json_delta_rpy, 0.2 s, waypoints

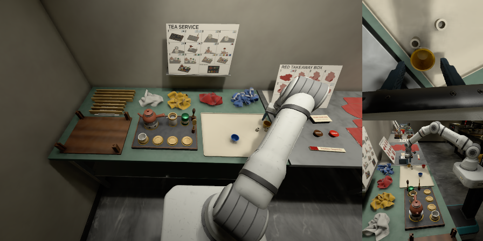R 608 -404 68, -1 1 -100, 51 86 0, 63. Base. Camera 0 151 806, 63 1 -78, 2 -100 0

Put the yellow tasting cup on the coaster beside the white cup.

{"arm": {"position": {"x": 0.0, "y": 0.5, "z": -17.8}, "rotation": {"roll": -0.2, "pitch": -0.2, "yaw": -0.1}, "grip": 0.57}, "base": {"forward": 0.7, "left": 0.0, "turn_left": 0.0}}
